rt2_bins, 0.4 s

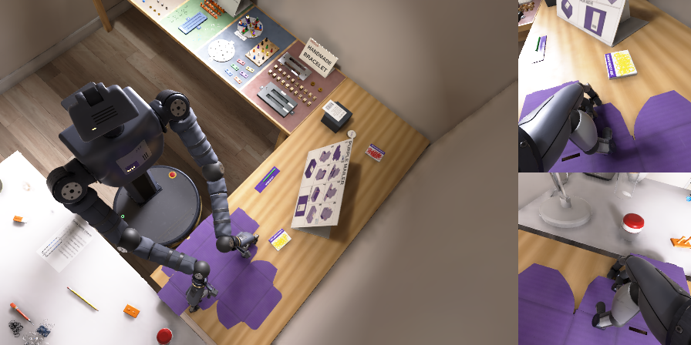R 646 -171 3, 42 13 -90, -1 -99 -15, 30, tips 16 16 107, 16 78 109, 6 43 74, -10 40 66, -21 39 59. L 628 138 3, 44 -8 -89, 13 -98 15, 28, tips 15 -19 106, 15 -80 109, 6 -43 74, -10 -40 66, -21 -39 60. Base. Camera 702 -129 1683, -18 32 -93, 71 70 10

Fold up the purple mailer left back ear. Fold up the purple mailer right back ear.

0 128 134 150 164 127 128 227 128 133 127 128 124 126 128 128 125 128 128 126 127 129 126 128 122 150 91 123 128 203 129 127 127 128 129 127 128 128 125 128 127 125 129 127 125 128 128 128
